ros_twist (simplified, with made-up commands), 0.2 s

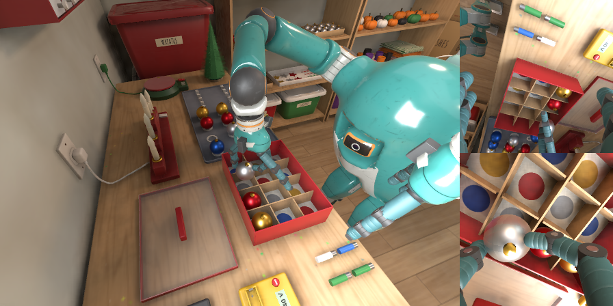R 496 24 110, -7 7 -100, -59 80 10, 93, tips 0 -61 146, 12 -4 137, -12 102 129. L 370 252 221, 9 -24 -97, 95 33 1, 126, tips 0 75 145, 12 -74 147, -12 -74 147. Base. Camera 655 364 534, -20 -70 -69, -95 30 -4

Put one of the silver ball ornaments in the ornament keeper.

right_twist: {linear: {x: 0.004, y: 0.003, z: -0.109}, angular: {x: 0.02, y: -0.01, z: -0.03}}
right_gripper: {position: 0.079}
right_thumb: {thumb_x: 0.000, thumb_y: 0.000, thumb_z: 0.000}
right_index: {index_x: 0.000, index_y: 0.000, index_z: 0.000}
right_middle: {middle_x: 0.000, middle_y: 0.000, middle_z: 0.000}
left_twist: {linear: {x: 0.000, y: 0.000, z: 0.000}, angular: {x: 0.00, y: 0.00, z: 0.00}}
left_gripper: {position: 0.126}
left_thumb: {thumb_x: 0.000, thumb_y: 0.000, thumb_z: 0.000}
left_index: {index_x: 0.000, index_y: 0.000, index_z: 0.000}
left_middle: {middle_x: 0.000, middle_y: 0.000, middle_z: 0.000}
cmd_vel: {linear: {x: 0.000, y: 0.000}, angular: {z: 0.00}}
